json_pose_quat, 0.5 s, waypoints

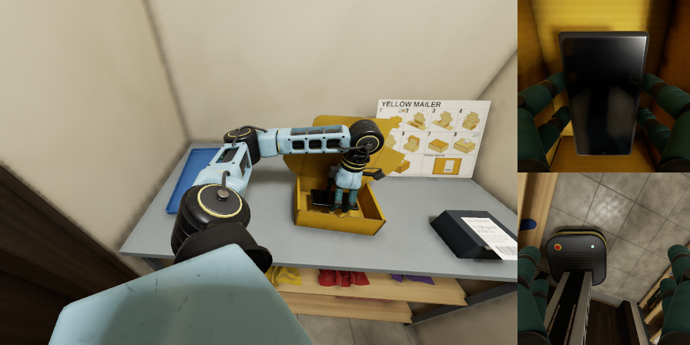R 415 -200 982, -1 0 -100, 0 -100 0, 112, tips 18 -66 131, 19 66 131, -19 66 131, -19 -66 131. L 451 323 884, -1 0 -100, -51 -86 0, 61, tips 19 39 131, 19 -39 131, -19 -39 131, -19 39 131. Base. Head 68 41. Camera 85 79 1310, 28 70 -65, 93 -37 0
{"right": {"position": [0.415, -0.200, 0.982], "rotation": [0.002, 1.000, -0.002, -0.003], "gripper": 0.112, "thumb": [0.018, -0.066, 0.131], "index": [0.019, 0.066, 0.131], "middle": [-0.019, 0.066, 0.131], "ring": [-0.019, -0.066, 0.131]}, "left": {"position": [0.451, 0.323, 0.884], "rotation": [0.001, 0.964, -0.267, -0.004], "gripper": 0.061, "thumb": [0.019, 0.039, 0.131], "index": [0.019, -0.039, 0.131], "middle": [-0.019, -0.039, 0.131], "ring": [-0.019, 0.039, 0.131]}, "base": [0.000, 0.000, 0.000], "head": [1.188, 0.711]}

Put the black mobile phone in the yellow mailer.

{"right": {"position": [0.415, -0.199, 0.982], "rotation": [0.001, 1.000, -0.002, -0.003], "ring": [-0.019, -0.067, 0.131]}, "left": {"position": [0.451, 0.323, 0.838], "rotation": [0.001, 0.964, -0.265, -0.005], "gripper": 0.047, "thumb": [0.019, 0.014, 0.126], "index": [0.019, -0.002, 0.121], "middle": [-0.019, 0.000, 0.120], "ring": [-0.019, 0.002, 0.121]}, "base": [0.000, 0.000, -0.001]}
